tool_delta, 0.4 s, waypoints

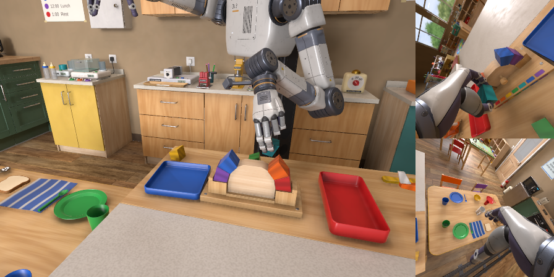R -275 -58 842, 0 100 0, -84 0 -54, 96, tips 15 -12 123, 21 106 124, 4 106 125, -13 107 122, -28 104 102. L 162 272 622, 28 96 -8, 26 0 96, 39, tips 15 -19 124, 24 -73 125, 6 -73 125, -10 -42 56, -22 -42 51. Base. Camera 400, 0 38 92, 100 0 0

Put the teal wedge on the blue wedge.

R500500500500500500500 L544442461500443501485t501482496i499510498m499509497r500500500l501500501 B500500500
